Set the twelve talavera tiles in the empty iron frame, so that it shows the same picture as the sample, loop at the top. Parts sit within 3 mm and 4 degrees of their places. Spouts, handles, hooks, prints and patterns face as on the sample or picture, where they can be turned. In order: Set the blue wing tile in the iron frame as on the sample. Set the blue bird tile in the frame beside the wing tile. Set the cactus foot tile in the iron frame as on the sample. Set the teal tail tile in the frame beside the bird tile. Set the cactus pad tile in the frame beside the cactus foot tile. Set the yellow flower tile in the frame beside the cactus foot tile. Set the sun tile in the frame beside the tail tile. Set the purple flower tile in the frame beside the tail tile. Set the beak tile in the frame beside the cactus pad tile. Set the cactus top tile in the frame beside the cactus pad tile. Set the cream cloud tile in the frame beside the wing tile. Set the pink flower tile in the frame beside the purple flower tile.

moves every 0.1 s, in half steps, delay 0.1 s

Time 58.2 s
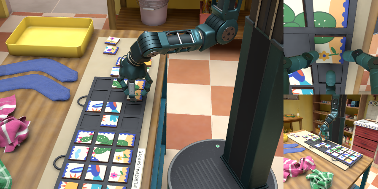C540 R483712500500600497581498441042t500467652i529517652m481511649e557657519

hold
R500502500t500505498i493496497m496502501
Rt500498500i501500500m489506503
Rt500493500i506503500m485509503
R500500500t500493500i507504500m487507502
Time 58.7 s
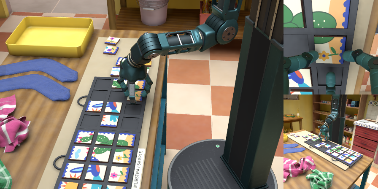C540 R484713500500600497581499441048t500466652i529517652m475515651e558657519

hold
hold
R500494500503500501500t500498500i503501500m497502500
R500486500506500499500t500497500i503502500m497502500
R502476504504502500500i502501500
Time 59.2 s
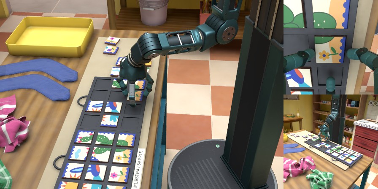C540 R484712500500600499581500441067t500458652i536521652m464521652e558657519

R501470513502506499500
R505472531500512500500
R507478548500520500500
R510488568500530500500
R511496585500538500500
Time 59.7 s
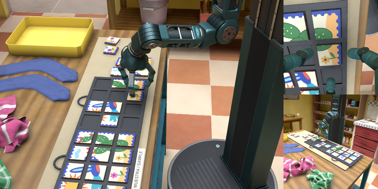C540 R485706508500600500573500432070t500457652i537522652m462522652e558657520

R513498595500542500500
R516500601502542499500
R517500603502544499500
R514500602502544499500
R514500602502544499500
